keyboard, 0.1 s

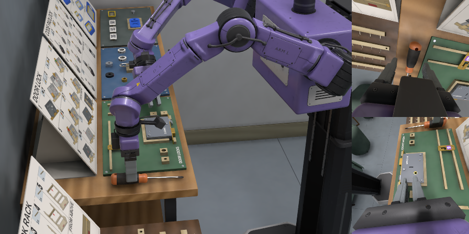R -82 928 1644, 20 71 -68, -96 0 -29, 16. L -139 951 1314, 0 100 0, -13 0 99, 69. Base. Camera 993, -1 51 86, 100 1 0

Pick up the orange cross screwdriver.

L> a1 f3 w1 e1 x20
